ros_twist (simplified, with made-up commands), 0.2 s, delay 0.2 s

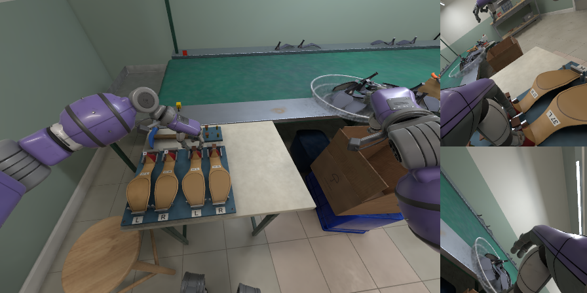R 586 -344 253, 55 -44 -71, 81 7 58, 68, tips 15 5 124, 23 88 125, 6 88 125, -10 41 66. L 514 171 89, -2 -4 -100, -28 96 -4, 16, tips 15 -25 124, 15 -69 126, 7 -44 73, -10 -41 66. Base. Head 10 50. Camera 188 13 510, 63 11 -77, 17 -98 0

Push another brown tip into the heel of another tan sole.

right_twist: {linear: {x: 0.000, y: 0.000, z: 0.000}, angular: {x: 0.00, y: 0.00, z: 0.00}}
right_gripper: {position: 0.068}
right_thumb: {thumb_x: 0.000, thumb_y: 0.000, thumb_z: 0.000}
right_index: {index_x: 0.000, index_y: 0.000, index_z: 0.000}
right_middle: {middle_x: 0.000, middle_y: 0.000, middle_z: 0.000}
right_ring: {ring_x: 0.000, ring_y: 0.000, ring_z: 0.000}
left_twist: {linear: {x: -0.023, y: 0.028, z: 0.043}, angular: {x: 0.00, y: 0.00, z: 0.00}}
left_gripper: {position: 0.017}
left_thumb: {thumb_x: 0.000, thumb_y: 0.000, thumb_z: 0.000}
left_index: {index_x: 0.000, index_y: 0.000, index_z: 0.000}
left_middle: {middle_x: 0.000, middle_y: 0.000, middle_z: 0.000}
left_ring: {ring_x: 0.000, ring_y: 0.000, ring_z: 0.000}
cmd_vel: {linear: {x: 0.000, y: 0.000}, angular: {z: 0.00}}
head: {pan: 0.00, tilt: 0.00}
